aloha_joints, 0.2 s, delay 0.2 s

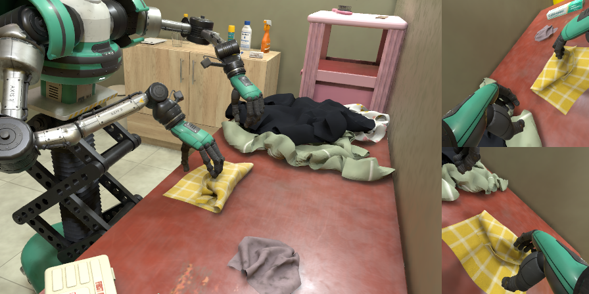R joints 32 45 -42 126 14 -80 54, 485 -146 792, 10 -1 -100, 100 1 10, 69, tips 15 4 125, 21 88 126, 4 88 126, -13 90 122, -28 91 109. L joints 88 49 -86 110 60 -57 36, 535 85 855, -1 0 -100, -86 52 1, 30, tips 15 -25 124, 21 -69 125, 4 -69 125, -13 -70 122, -27 -72 109. Torso joints 197. Base. Camera 742 -926 1234, -24 88 -42, 96 28 5
[1.539, 0.862, -1.495, 1.927, 1.050, -0.995, 0.635, 0.31, 0.015, -0.025, 0.124, 0.021, -0.069, 0.125, 0.004, -0.069, 0.125, -0.013, -0.070, 0.122, -0.027, -0.072, 0.109, 0.560, 0.788, -0.741, 2.206, 0.251, -1.392, 0.946, 0.72, 0.015, 0.004, 0.125, 0.021, 0.088, 0.126, 0.004, 0.088, 0.126, -0.013, 0.090, 0.122, -0.028, 0.091, 0.109, 0.197, 0.000, 0.000, 0.000]

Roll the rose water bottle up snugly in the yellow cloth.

[1.538, 0.862, -1.495, 1.928, 1.049, -0.996, 0.636, 0.31, 0.015, -0.025, 0.124, 0.021, -0.070, 0.125, 0.004, -0.069, 0.125, -0.013, -0.070, 0.122, -0.027, -0.072, 0.109, 0.759, 0.625, -0.730, 1.962, 0.409, -1.464, 0.803, 0.72, 0.015, 0.005, 0.125, 0.021, 0.089, 0.126, 0.004, 0.089, 0.126, -0.013, 0.090, 0.122, -0.028, 0.091, 0.109, 0.197, 0.000, 0.000, 0.000]
